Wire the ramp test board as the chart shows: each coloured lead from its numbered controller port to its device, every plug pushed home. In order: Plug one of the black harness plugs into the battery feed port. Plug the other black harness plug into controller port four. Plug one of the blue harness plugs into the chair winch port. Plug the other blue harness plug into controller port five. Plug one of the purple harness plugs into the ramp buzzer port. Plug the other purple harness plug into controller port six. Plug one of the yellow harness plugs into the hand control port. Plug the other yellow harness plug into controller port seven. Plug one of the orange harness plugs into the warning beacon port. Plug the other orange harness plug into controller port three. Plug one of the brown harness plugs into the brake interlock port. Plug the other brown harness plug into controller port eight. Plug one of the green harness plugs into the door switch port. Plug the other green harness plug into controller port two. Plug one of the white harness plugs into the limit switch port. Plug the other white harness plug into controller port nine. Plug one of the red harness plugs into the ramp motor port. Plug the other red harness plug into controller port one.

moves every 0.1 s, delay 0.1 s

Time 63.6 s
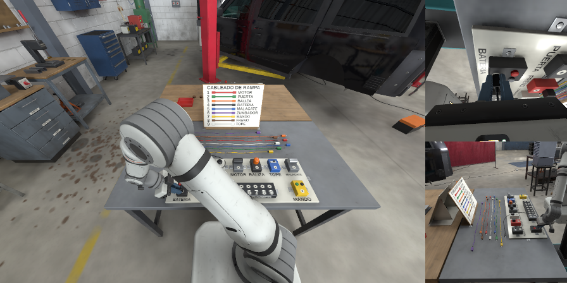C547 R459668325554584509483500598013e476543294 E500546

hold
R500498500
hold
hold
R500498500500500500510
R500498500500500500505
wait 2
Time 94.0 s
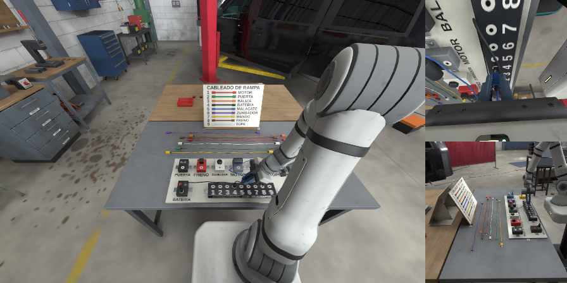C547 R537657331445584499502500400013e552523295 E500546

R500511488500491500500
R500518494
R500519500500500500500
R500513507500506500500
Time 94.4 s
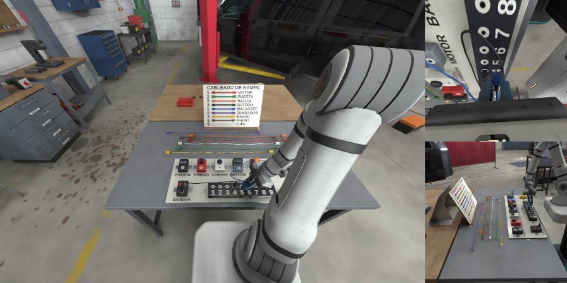C547 R537660326446584491516500401013e554525298 E500546

R500505513500510499500
R500501514500511499500
R500500512500510500500
R500501508
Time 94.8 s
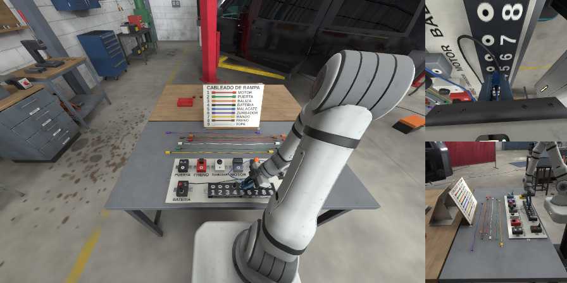C547 R537664330446584497505500400013e555527302 E500546

R500503504500503500500
R500506501
R500509500
R501510500
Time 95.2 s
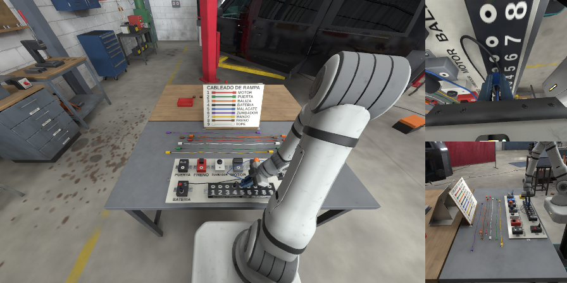C547 R537665332445584500499499400013e556528304 E500546

R501510500
R501509500
hold
hold
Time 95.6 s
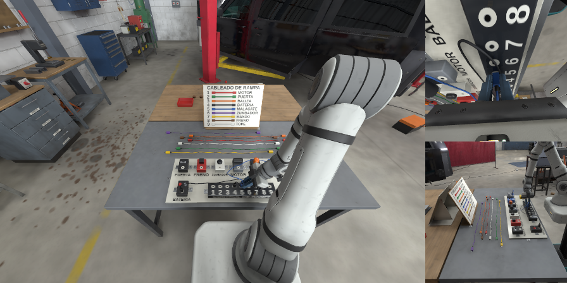C547 R537667332444583500499500400013e558530306 E500546

hold
R501502500
R500499500
R500498500
hold
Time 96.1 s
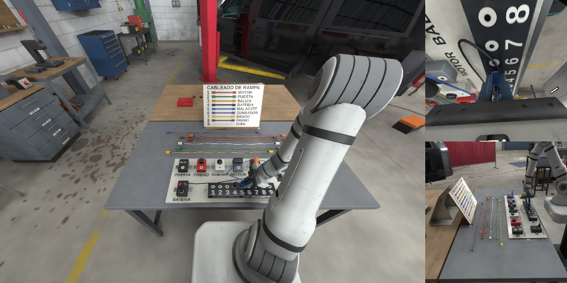C547 R537667332446584500499499400013e557529305 E500546

hold
R501498500501500501510
R501498500500500501505
R501498500500500500500
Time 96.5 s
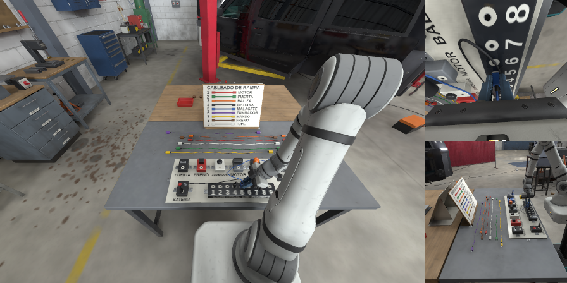C547 R537667332446584501499500400013e557529305 E500546

hold
hold
hold
hold
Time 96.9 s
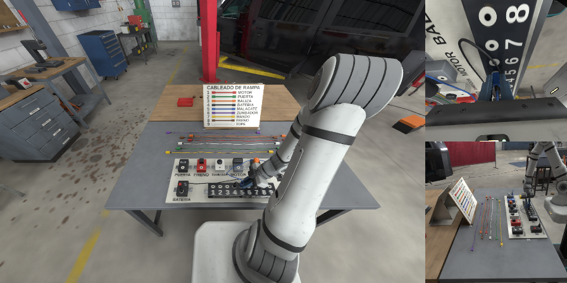C547 R537667332446584500499500400016e557529305 E500546

hold
R501498500
R504494500
R508486500
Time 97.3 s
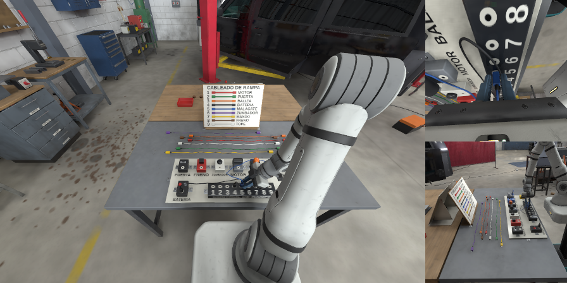C547 R537665332446584500499500400018e557528304 E500546

R513478500
R512467502500500500506
R506457506
R495449511500500499500
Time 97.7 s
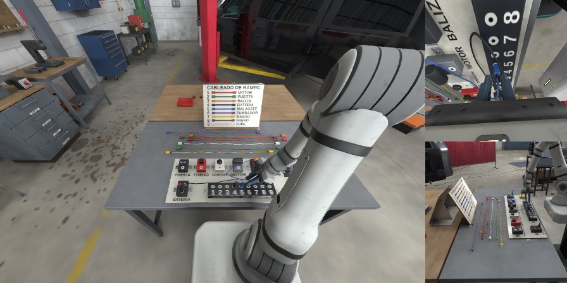C547 R541655332446584501499500400018e554524296 E500546

R485446517500502497500
R473454526499505492500
R462470535499509486500
R454485543498513482500
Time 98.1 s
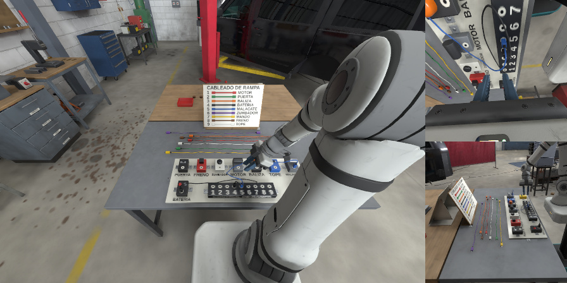C547 R534636341453588502494500400024e543518279 E500546

R451494546497515480500
R452498545496518479500
R453499543496521480500
R455499540495526482500
